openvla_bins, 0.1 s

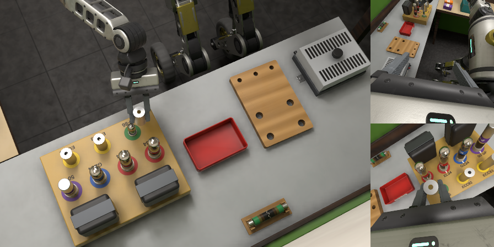R -115 -17 1083, 6 86 51, -99 11 -8, 28. L 366 -499 1086, -70 60 38, -50 -80 35, 110. Base. Camera 1989, 4 -33 -94

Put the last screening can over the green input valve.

122 130 129 128 128 128 0 128 128 128 128 128 128 255 128 128 128
